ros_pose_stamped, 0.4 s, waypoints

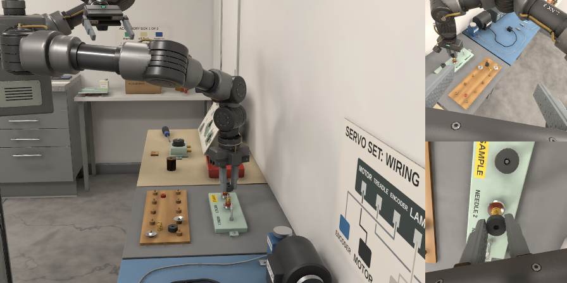R 595 -380 889, 0 0 -100, 99 12 0, 25. L 321 -107 1310, 16 -80 -58, -98 -20 0, 110. Camera 112 -1526 1389, 34 90 -28, 94 -35 1
right_pose: {position: {x: 0.5949, y: -0.3804, z: 0.8887}, orientation: {x: -0.663, y: -0.749, z: 0.002, w: 0.000}}
right_gripper: {position: 0.0247}
left_pose: {position: {x: 0.3207, y: -0.1068, z: 1.3104}, orientation: {x: 0.687, y: -0.563, z: 0.354, w: 0.292}}
left_gripper: {position: 0.1100}

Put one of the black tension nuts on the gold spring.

right_pose: {position: {x: 0.5944, y: -0.3806, z: 0.8785}, orientation: {x: -0.663, y: -0.749, z: 0.001, w: 0.000}}
right_gripper: {position: 0.0198}
left_pose: {position: {x: 0.3203, y: -0.1070, z: 1.3104}, orientation: {x: 0.687, y: -0.563, z: 0.354, w: 0.292}}
